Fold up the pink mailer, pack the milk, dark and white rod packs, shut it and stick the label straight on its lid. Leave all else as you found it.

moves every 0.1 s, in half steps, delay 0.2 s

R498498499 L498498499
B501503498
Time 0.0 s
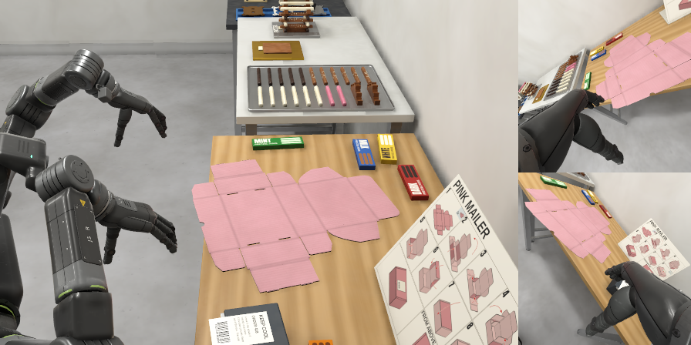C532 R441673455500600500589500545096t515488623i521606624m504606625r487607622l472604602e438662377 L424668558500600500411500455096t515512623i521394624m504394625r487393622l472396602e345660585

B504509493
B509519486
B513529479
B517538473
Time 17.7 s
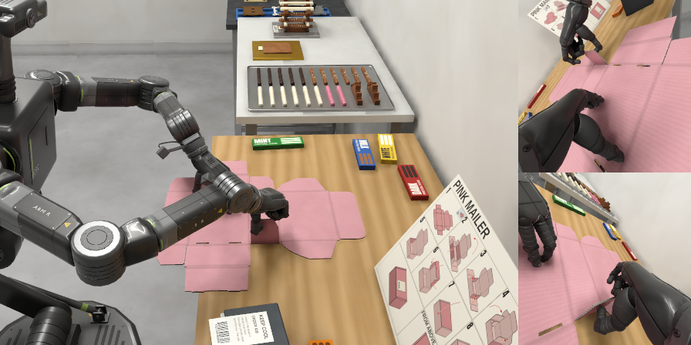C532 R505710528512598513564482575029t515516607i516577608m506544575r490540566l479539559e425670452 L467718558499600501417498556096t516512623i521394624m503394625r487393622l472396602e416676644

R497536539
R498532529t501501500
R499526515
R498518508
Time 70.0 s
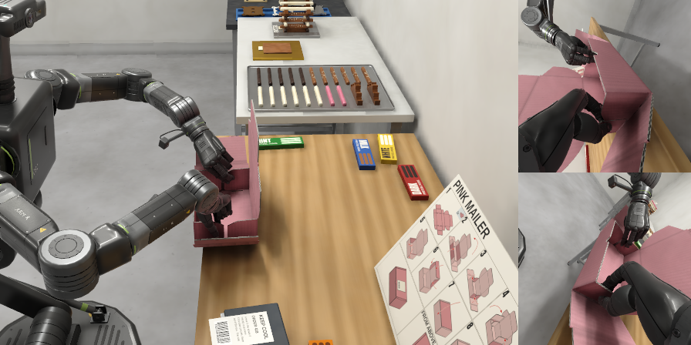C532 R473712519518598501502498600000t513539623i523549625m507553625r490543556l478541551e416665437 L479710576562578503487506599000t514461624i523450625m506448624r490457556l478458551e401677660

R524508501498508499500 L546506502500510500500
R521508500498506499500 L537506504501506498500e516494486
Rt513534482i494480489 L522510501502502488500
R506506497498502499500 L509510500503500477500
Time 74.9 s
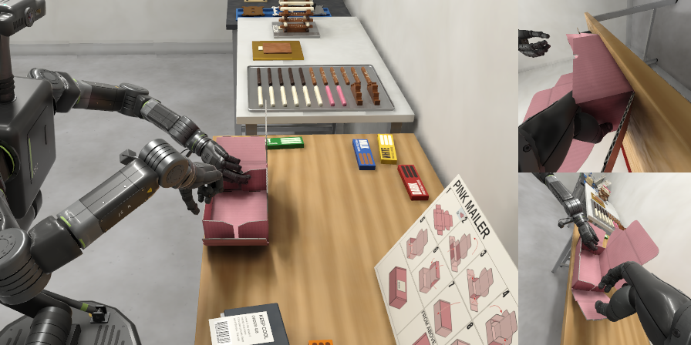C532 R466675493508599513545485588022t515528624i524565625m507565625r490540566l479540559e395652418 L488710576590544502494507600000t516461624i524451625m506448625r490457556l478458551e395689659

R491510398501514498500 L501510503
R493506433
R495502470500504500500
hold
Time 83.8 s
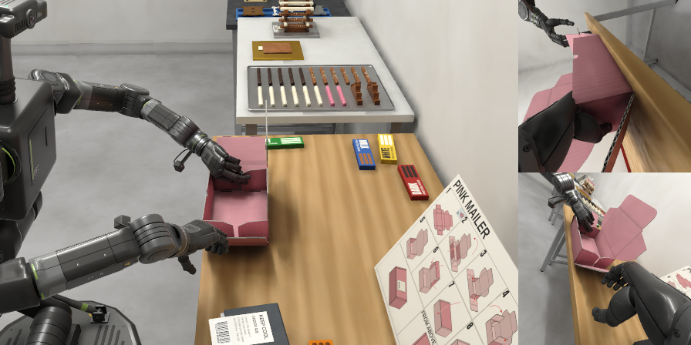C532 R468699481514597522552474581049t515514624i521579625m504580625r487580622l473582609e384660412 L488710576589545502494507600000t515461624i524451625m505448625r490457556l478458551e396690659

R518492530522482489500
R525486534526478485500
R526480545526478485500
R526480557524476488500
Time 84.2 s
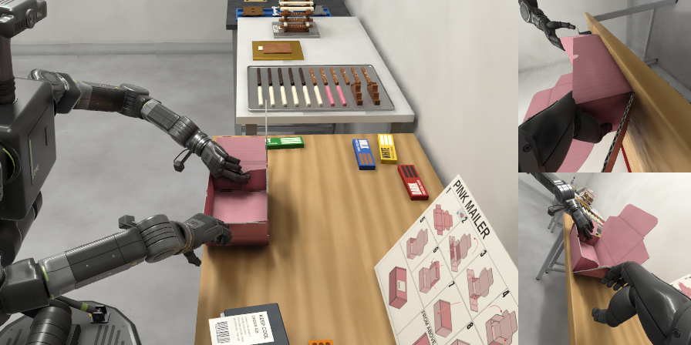C532 R471698488517593533544463582050t515514624i521579625m504580625r487580622l473582609e387663414 L488710576589545502494507600000t515461624i524451625m505448625r490457556l478458551e396690659

R526484566525474491500
R528492571524474493500
R529498574524474493500
R526504570516476495500
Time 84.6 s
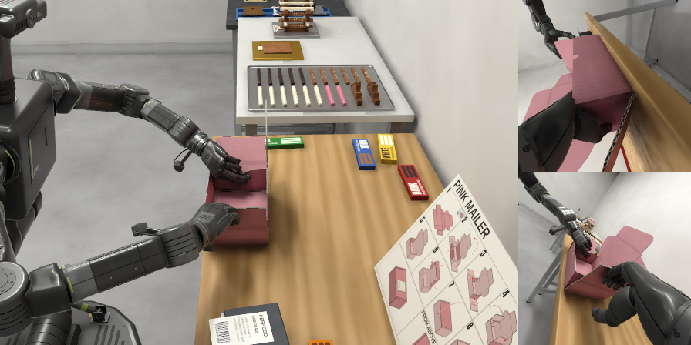C532 R476694501517583553525444579050t515514624i521579625m504580625r487580622l473582609e397671421 L488710576589545502494507600000t515461624i524451625m505448625r490457556l478458551e396690659

R523508567511478497500
R520514560503482499500
R516518556497486501500
R507512538496492500500i500503500
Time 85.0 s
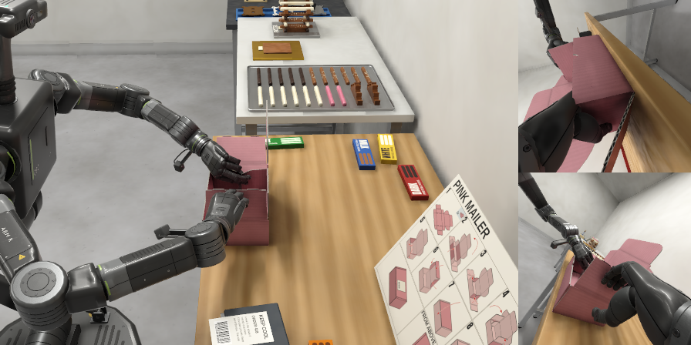C532 R481696514510578562512437577049t515514624i521577625m504580625r487580622l473582609e408677431 L488711576589545503494507600000t515462624i524451625m505449625r490457556l478458551e396690659

R501506519i500505501
Ri500505501
Ri500505501
hold
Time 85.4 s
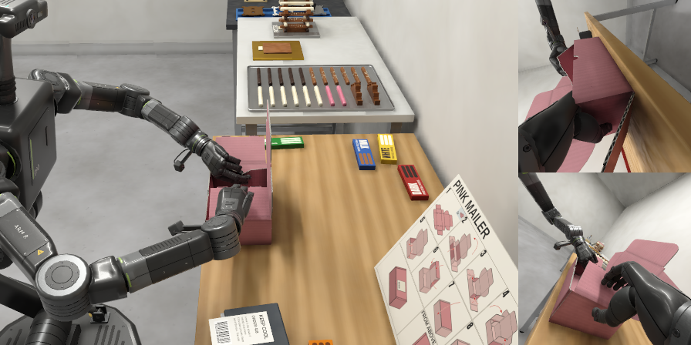C532 R482698518507578562509438578049t515514624i521578625m504580625r487580622l473582609e411678435 L488711576589545503493507600000t515462624i524451625m505449625r490457556l478458551e396690659

R502504508490498502500t500498500i500505500m500501500r500501500l500502500
R507510517476498503500
R512512524464496504500m500501500
R513516527460496504500r500501500
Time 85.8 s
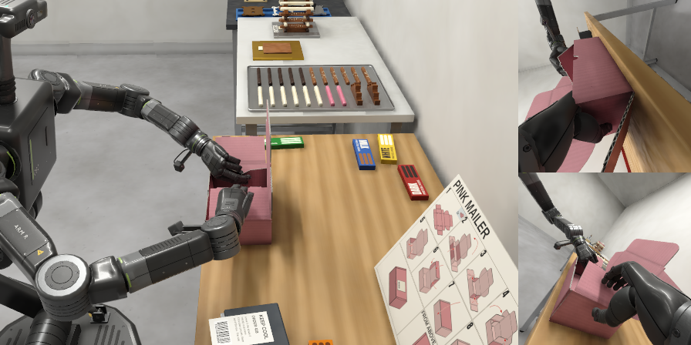C532 R482698519506580559508441580052t515513624i521581626m504580625r487581622l472583609e413676437 L488711576589545503493507600000t515462624i524451625m505449625r490457556l478458551e396690659

R512516524460496504500i500499500
R510518519460498504500i500498500m500502501
R508518515460500504500i500497500
R505518512460500504500 Lt506464481
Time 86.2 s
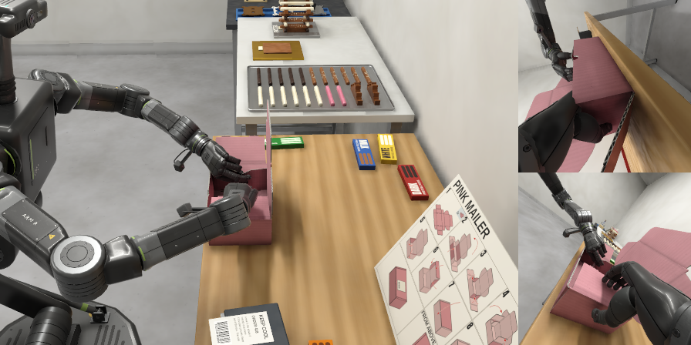C532 R485702523503594534507466594054t515512624i521583626m504580625r487581622l472584609e420669443 L489711576589545503493507600000t515462624i524451625m505449625r490457556l478458551e396690659

R503518511460500504500
R502518508460500504500e526458541
R503516506468500501500m499500500e520466535
R501508503482500500500
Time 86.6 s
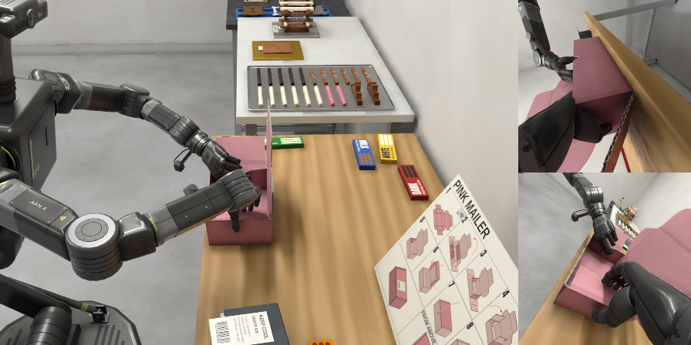C532 R486706524501599511508489599054t515512624i521581626m504582625r487582622l472584609e426661450 L489711576589545503493507600000t515462624i524451625m505449625r490457556l478458551e396690659

hold
hold
hold
R505508498498498495500t500503500i500497500r500497500l500497500
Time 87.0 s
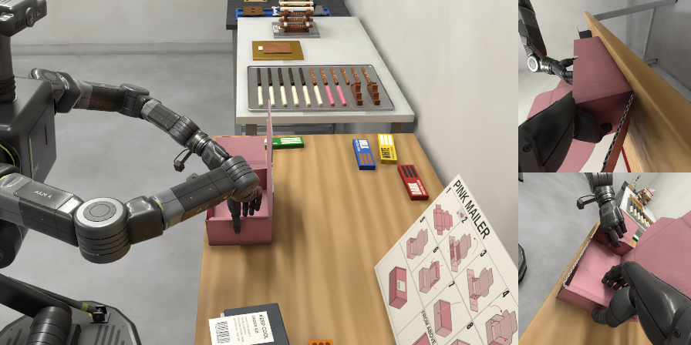C532 R486707524501600500508500600054t515512624i521581626m503582625r487582622l472584609e427659452 L489711576589545503493507600000t515462624i524451625m505449625r490457556l478458551e395690658

R510516498498496490500t500505500i500495500r500495500l500495500
R508526498500496491500t500505500i500495500m501500500r500495500l500495500
R503528495500496496500t500504500i500501500r500495500l500495500
R499528493500496500500t500506500i500497500m500498500l500497500
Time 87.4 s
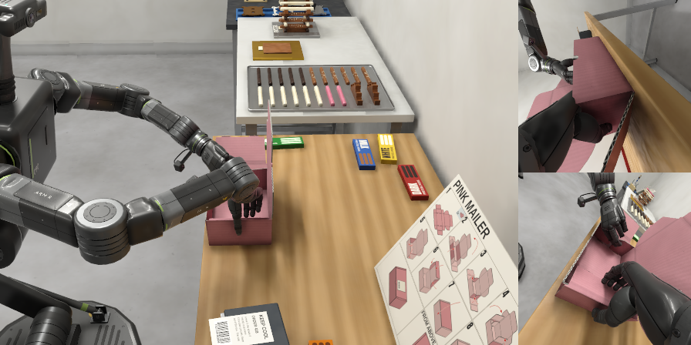C532 R488709524505600500506500600050t515515624i521579626m503582625r487578622l472580609e427660452 L489711576589545503493507600000t515462624i524451625m505449625r490457556l478458551e395690658

R499526493500494500500t500506500i500496500
R498524490500494500500t500505499i500494499m500497499l500499500
R498522483t500505499i500495499m500496499r500498500l500497500
R499514481500498500500t500505499i500495499
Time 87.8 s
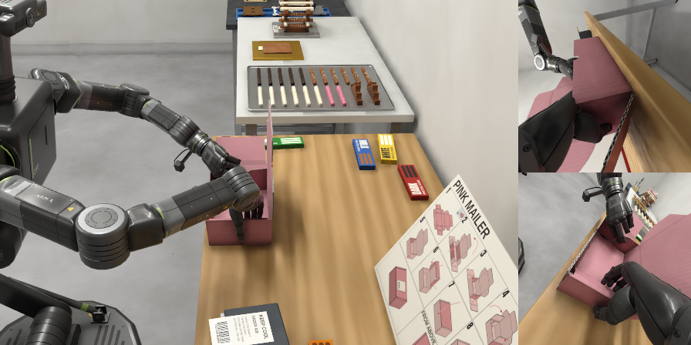C532 R488715523506600500502500600041t515521624i521575626m504580625r487575622l472576609e426664453 L489711576589545503493507600000t515462624i524451625m505449625r490457556l478458551e395689659

R500508479m500497500l500497500
R499502488t500503500i500496500m500498500r500499500
R499500493t500504500i500495500m500498501l500498500
Rt500505499i500493499m500497500
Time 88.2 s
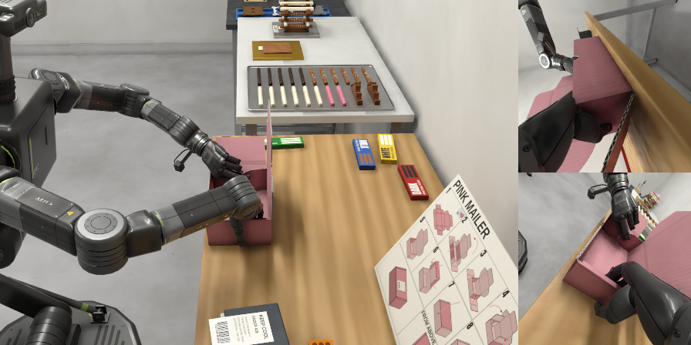C532 R488717520505600501501499600035t515525623i521574625m504577624r487574622l472573609e426665451 L489710576589545503493507600000t515462624i524451625m505449625r490457556l478458551e395690659

R500500496t500506499i500492499m500496500l500498500
Rt500506499i500490499m500496500r500498499l500498500
R498498499500500500500t500505499i499490499r500498499l500498500 L498498499500500500500
Rt501506498i499489498m500496499r500498500l500498500
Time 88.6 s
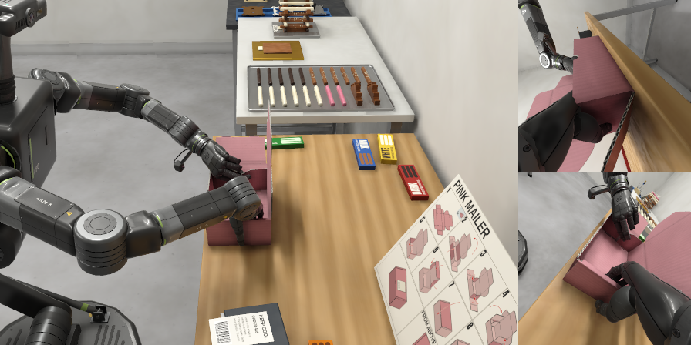C532 R488717520505600501501499600027t516531623i521573625m504574625r487574622l472571609e426665451 L489710576589545503493507600000t515462624i524451625m505449625r490457556l478458551e395690658

Rt501509498i499489498m500495499l500497500
Rt501511497r500499500
R498498499t501512497i500489498r500498500
Rt502514496i500488498m500496499
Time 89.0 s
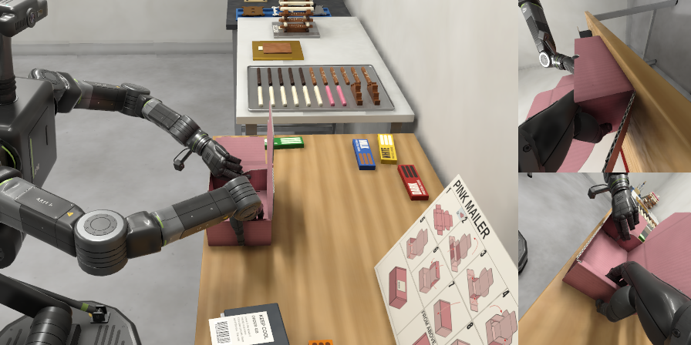C532 R488717520505600501501499600025t515531623i521570625m504572625r487572622l472568609e425665451 L489710576589546503493507599000t515462624i524451625m505449625r490457556l478458551e396689659

Rt502515495i500487497m500495499r500498500l501499500 L500502500
R500498496498500499500t502516495r500497499 L502508501502502492500
R502498492t502518494i499486496m500494498l500498500 L503516504504502488500
R502498492
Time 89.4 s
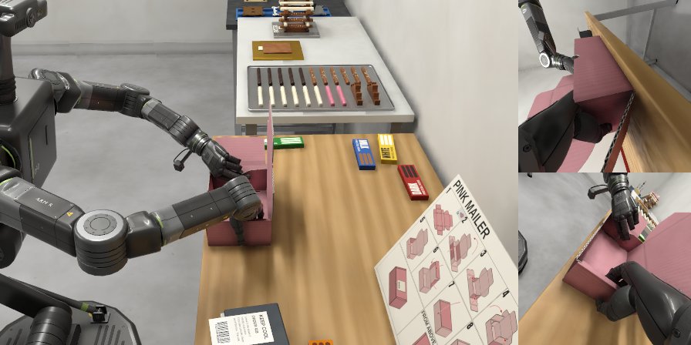C532 R488717520505600501501499600023t515531623i522570626m504571625r487571622l472567609e425665451 L489710576589546503493507599000t515462624i524451625m505449625r490457556l478458551e395690658

R503498495t502519493i499484496m500494498l500499500
R502498496m500494499l501498500 Lt505464481i494519491m499515490
R501494498t502518493i499484496r501498500
R501494498t502519493i499484496m501494499l500498500
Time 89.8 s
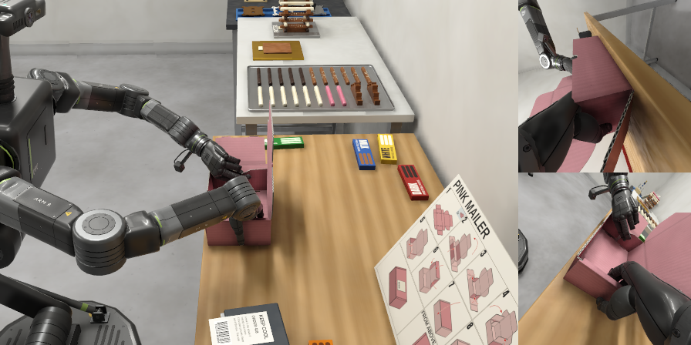C532 R488717519506600500500500600017t516535622i521567625m504569624r487569621l472566609e425665451 L489710576590544503494507600000t515462624i524451625m505449625r490457556l478458551e396689658

Rt502520492i499484495m501494498r500498500l500498500
Rt502521491i499484495m500494498r500498500l500497499 L503516504
Rt502522491i499484495m500494499r500498500
Rt502522490i499485495m500495499r500498500l500497499
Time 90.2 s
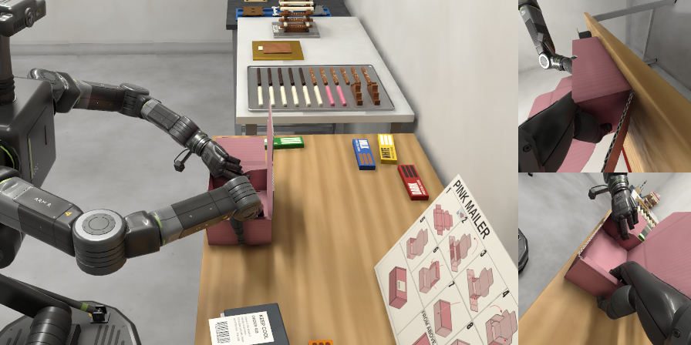C532 R488717518506600500501500600010t516539622i521563625m504565624r488567621l473564609e425665451 L489710576590544503494506600000t515462624i524451625m507449624r490457556l478458551e396689658

Rt503522490i499486495m500496499r500497500
Rt503523489i500485495m500496499
Ri500484495m500495499r500497500l501498500
R499496506t504525487i500483494r500497499
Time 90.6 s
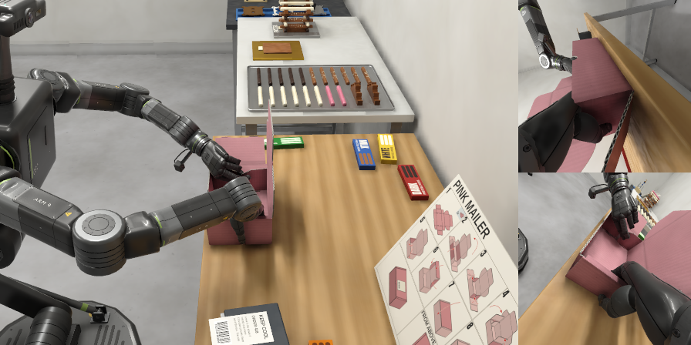C532 R489717518506600500501500600004t515541621i521560625m504561624r488563621l472563609e425665451 L489711576589545502494506600000t515462624i524451625m507449624r490457556l478458551e396689659

Rt504527486i498482493m500494498r500497499
Rt504528486m500494498l500498500
R497496505t504528485r500498500
Ri500482493l500497500
R499496506
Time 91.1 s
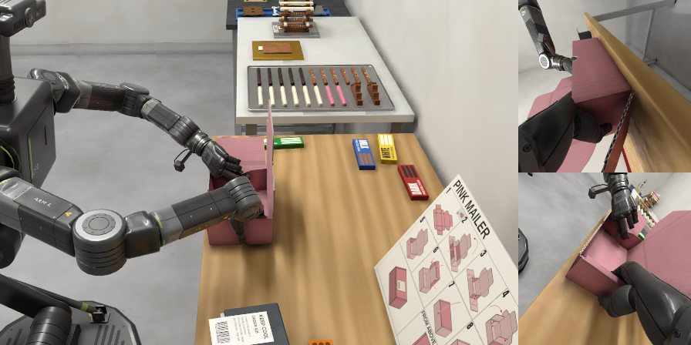C532 R488716518506600500501500600003t515541622i520559625m504561624r488562621l472562609e425665451 L489711576589545503494506600000t515462624i524451625m507449624r490457556l478458551e396689659

R499496506
Rr500497499l501496499
R499494506500500500500
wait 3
R495502504500500487500 L503512506503502506500
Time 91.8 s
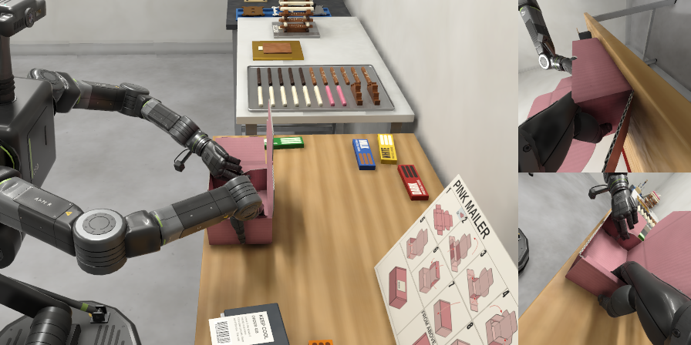C532 R489716518506600500501500600003t515541622i521558625m504560624r487561621l472561609e426664451 L489711576589545502494506600000t515462624i524451625m507449624r490457556l478458551e396689659

R494506503500500470500 L503508511505502521500
R492508502500500462500 L505502512504502531500
R493508501502500458500 L502498510505502534500
R492508498503500461500 L501500507503502524500
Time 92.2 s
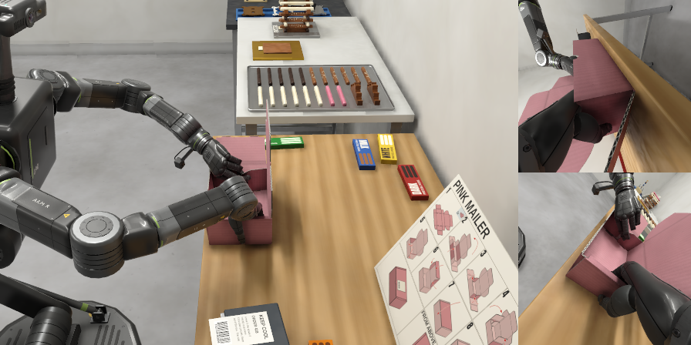C532 R489717518517599500500500600003t515541622i521559625m504560624r487561621l473561609e422665446 L489711577585553502495504600000t514462624i524451625m507450624r490457556l478458551e399681660

R492512498503500461500e471502460
R493514496500502462500e473502465 Lt506464481m498513493
R495518497499502463500e475506471
R495522497500500470500e481514481
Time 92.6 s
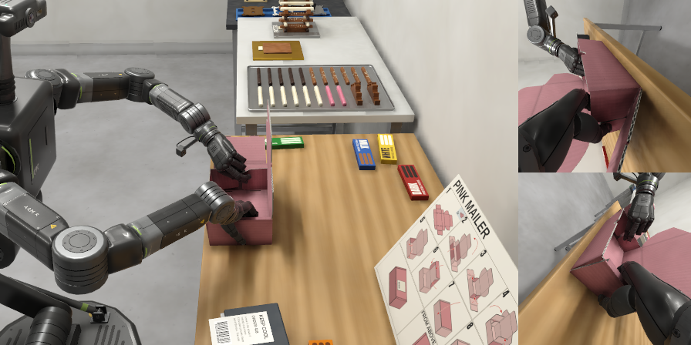C532 R488718518542591502500498600003t515541622i521558625m504560625r487561621l472561609e417665438 L489711577577564502496502600000t514462624i524451625m507450623r490457556l478458551e402676659

R497526496501500478500e485514485
R497526496499500486500
Ri499482492m501493497r500497499l500498500
hold
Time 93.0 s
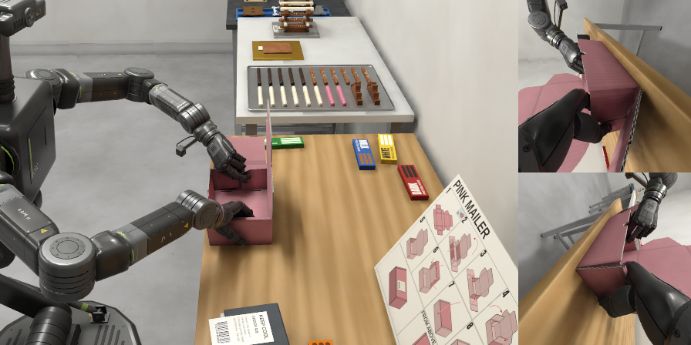C532 R488718519557582502501497600003t515540622i521558625m504560624r487561621l473561609e414666435 L489711578577563502496502600000t514462624i524451625m507450624r490457556l478458551e402676659

hold
Rt504524489i499485494m500495498r501498500
R498528495t503519492i500488495m500497498
Rt503516494i500490497m500498499r500499500
Rt502514495i500491497
R498530495t502512495i499492497m500499499
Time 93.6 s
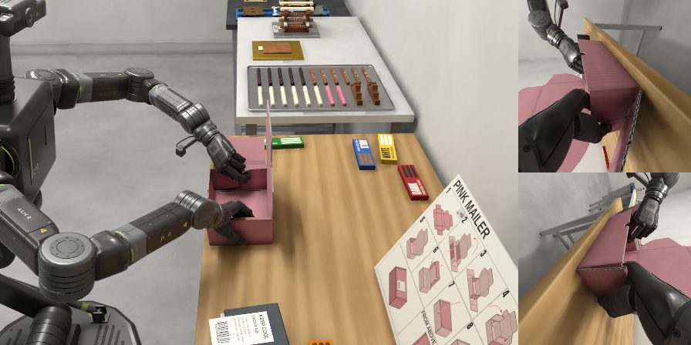C532 R488717519557582502500498600004t515539623i521557625m504559624r488560621l473560609e414666435 L489711578577563502495502600000t514462624i524451625m507450624r490457556l478458551e402676659

Rt502511496i499493498
Ri499494498m500499500
Rt502510497
Ri500495498
Rt502510497
